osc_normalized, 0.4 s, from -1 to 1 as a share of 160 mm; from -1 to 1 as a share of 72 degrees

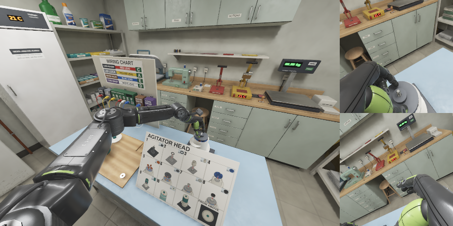R 442 -366 470, 40 83 -38, 90 -44 -4, 96, tips 15 -12 123, 21 106 124, 4 106 125, -13 107 122, -28 104 102. L 631 74 200, -9 -42 -90, -97 24 -2, 24, tips 15 -20 125, 15 -75 126, 6 -43 74, -10 -42 65, -22 -40 59. Base. Camera 105 35 649, 77 35 -53, 41 -91 0

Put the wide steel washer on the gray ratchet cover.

[0.000, 0.000, 0.000, 0.000, 0.000, 0.000, -1.00, 0.000, 0.000, 0.000, 0.000, 0.000, 0.000, 0.000, 0.000, 0.000, 0.000, 0.000, 0.000, 0.000, 0.000, 0.000, -0.023, 0.071, 0.122, -0.003, -0.001, -0.014, 0.52, 0.000, 0.000, 0.000, 0.000, 0.000, 0.000, 0.000, 0.000, 0.000, 0.000, 0.000, 0.000, 0.000, 0.000, 0.000, 0.000, 0.000, 0.000]
